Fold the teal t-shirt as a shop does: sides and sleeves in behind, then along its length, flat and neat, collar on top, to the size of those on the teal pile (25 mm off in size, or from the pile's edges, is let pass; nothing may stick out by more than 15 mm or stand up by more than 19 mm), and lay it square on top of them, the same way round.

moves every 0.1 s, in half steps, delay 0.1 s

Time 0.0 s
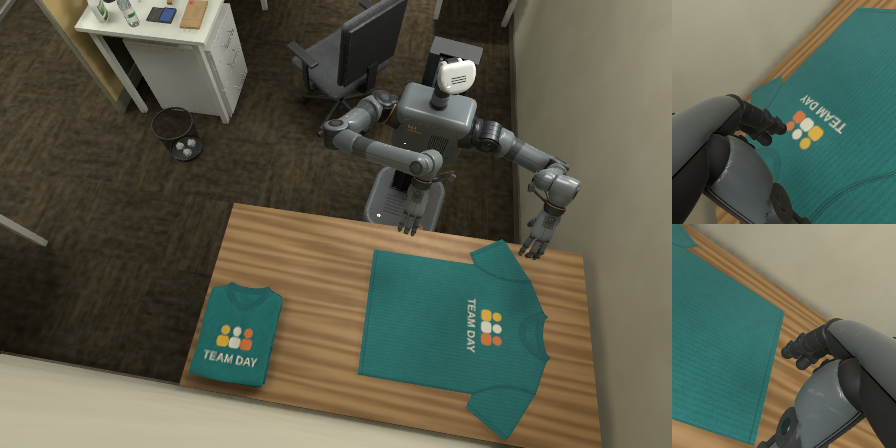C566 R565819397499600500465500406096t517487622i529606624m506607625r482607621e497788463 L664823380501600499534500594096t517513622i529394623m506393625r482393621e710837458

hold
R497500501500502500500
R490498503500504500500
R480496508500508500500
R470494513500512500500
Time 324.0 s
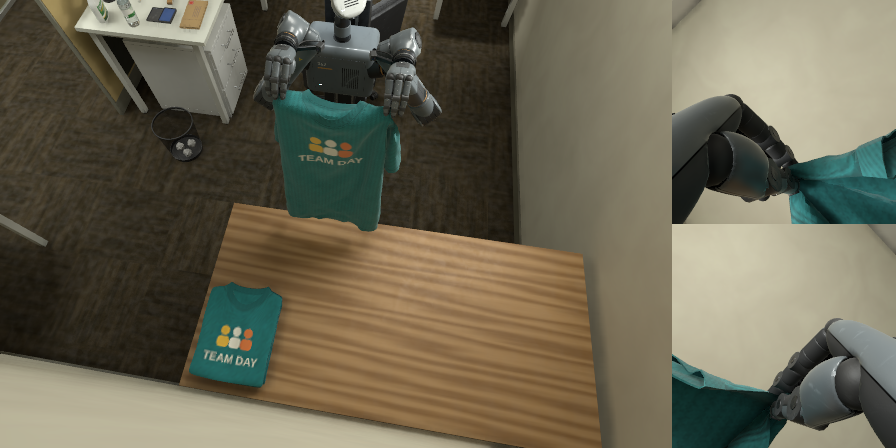C566 R460706435485556418490417445000t514541624i524552625m506556627r487548621e436781502 L533706422486555418509583555000t516459625i524445626m506448627r487452621e576783486

hold
hold
hold
hold
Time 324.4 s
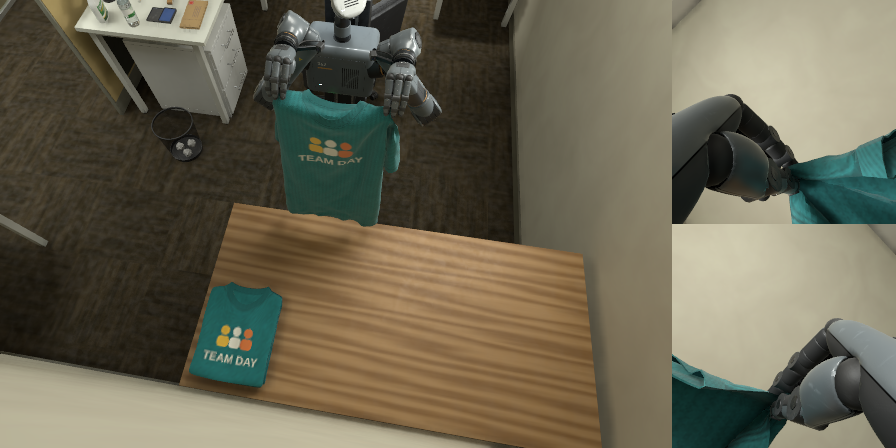C566 R460706435485556418490417445000t514541624i524552625m506556627r487548621e436781502 L533706422486555418509583555000t516459625i524445626m506448627r487452621e576783486

hold
hold
hold
hold
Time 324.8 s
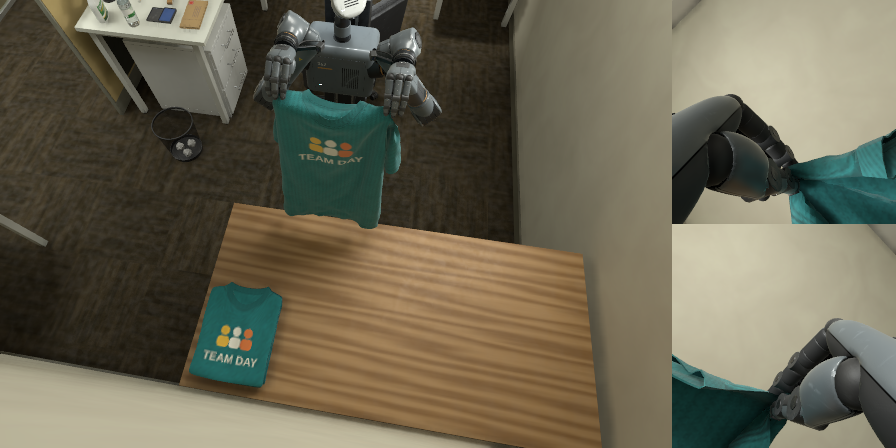C566 R460706435485556418490417445000t514541624i524552625m506556627r487548621e436781502 L533706422486555418509583555000t516459625i524445626m506448627r487452621e576783486

hold
hold
hold
hold
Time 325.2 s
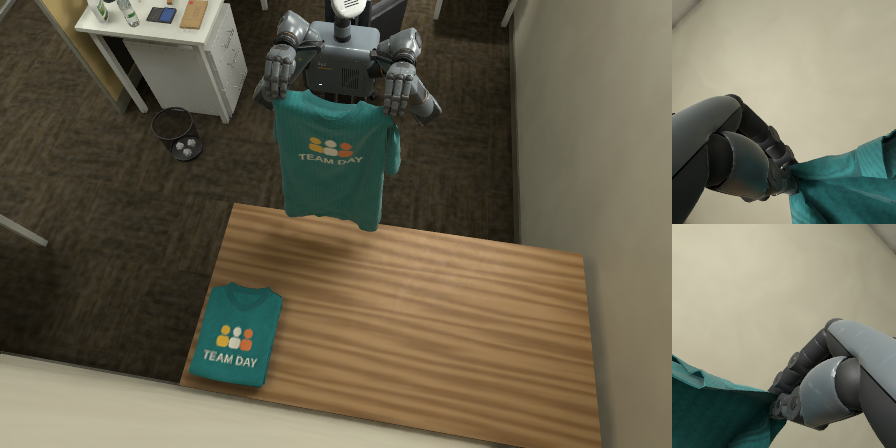C566 R460706435485556418490417445000t514541624i524552625m506556627r487548621e436781502 L533706422486555418509583555000t516459625i524445626m506448627r487452621e576783486

hold
hold
hold
hold
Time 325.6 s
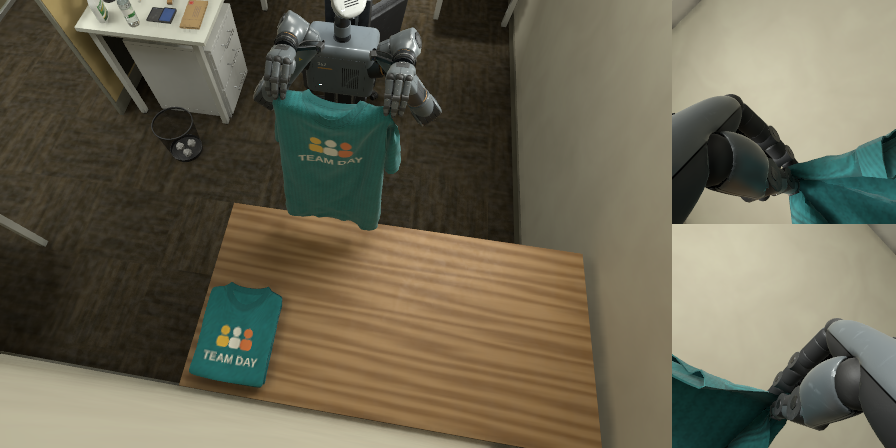C566 R460706435485556418490417445000t514541624i524552625m506556627r487548621e436781502 L533706422486555418509583555000t516459625i524445626m506448627r487452621e576783486

hold
hold
hold
hold
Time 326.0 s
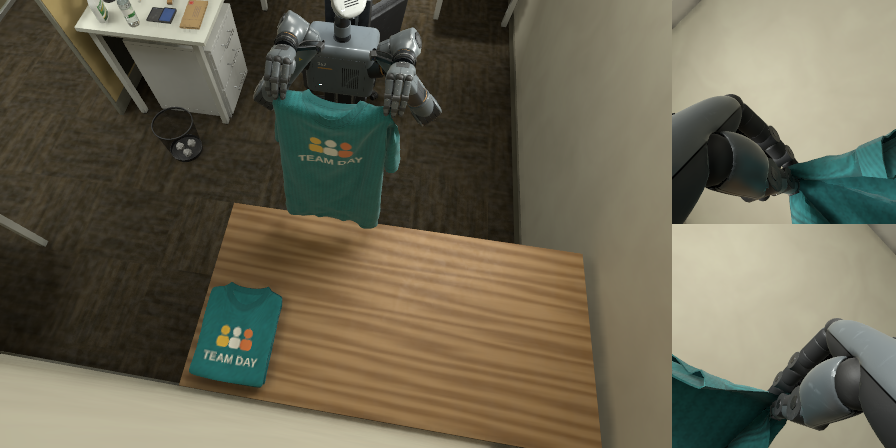C566 R460706435485556418490417445000t514541624i524552625m506556627r487548621e436781502 L533706422486555418509583555000t516459625i524445626m506448627r487452621e576783486

hold
hold
hold
hold
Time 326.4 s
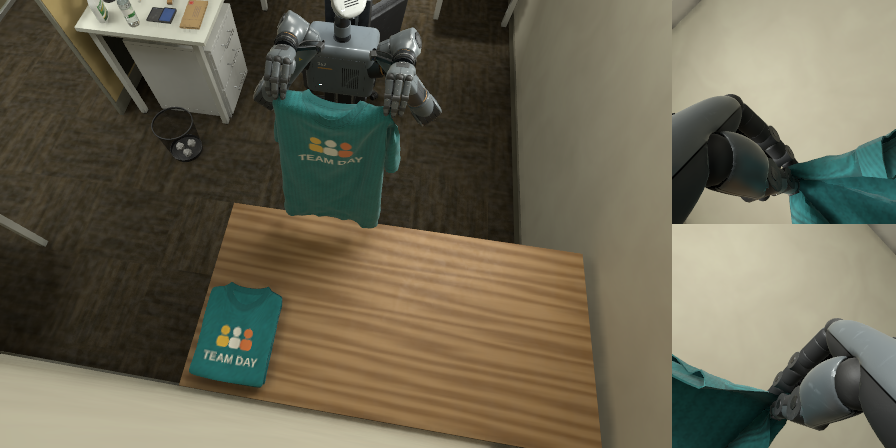C566 R460706435485556418490417445000t514541624i524552625m506556627r487548621e436781502 L533706422486555418509583555000t516459625i524445626m506448627r487452621e576783486

hold
hold
hold
hold
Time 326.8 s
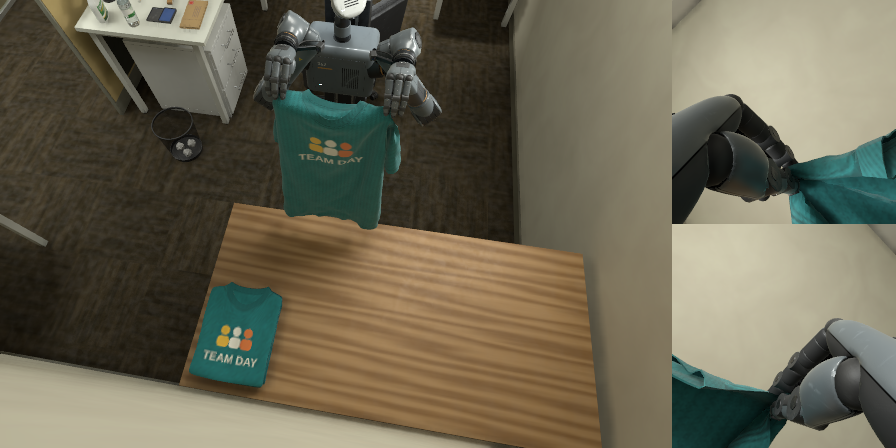C566 R460706435485556418490417445000t514541624i524552625m506556627r487548621e436781502 L533706422486555418509583555000t516459625i524445626m506448627r487452621e576783486

hold
hold
hold
hold
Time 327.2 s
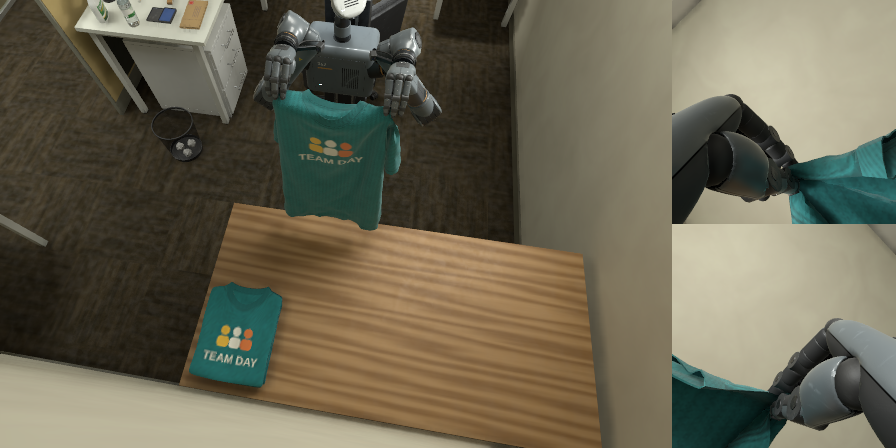C566 R460706435485556418490417445000t514541624i524552625m506556627r487548621e436781502 L533706422486555418509583555000t516459625i524445626m506448627r487452621e576783486

hold
hold
hold
hold
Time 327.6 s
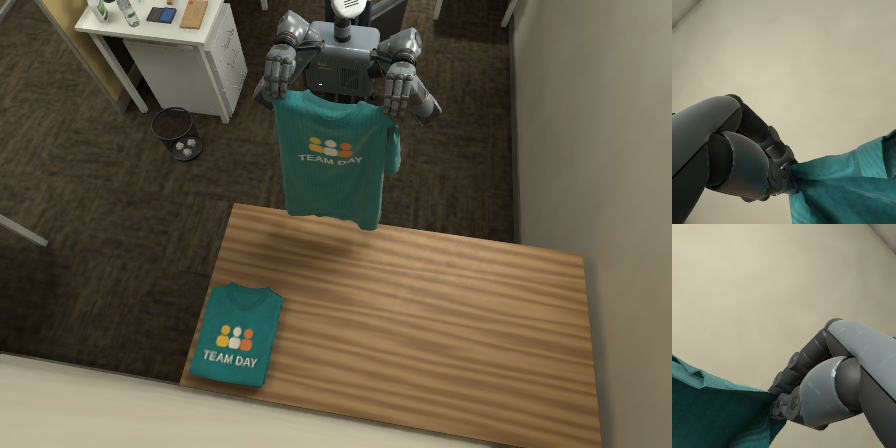C566 R460706435485556418490417445000t514541624i524552625m506556627r487548621e436781502 L533706422486555418509583555000t516459625i524445626m506448627r487452621e576783486

hold
hold
hold
hold
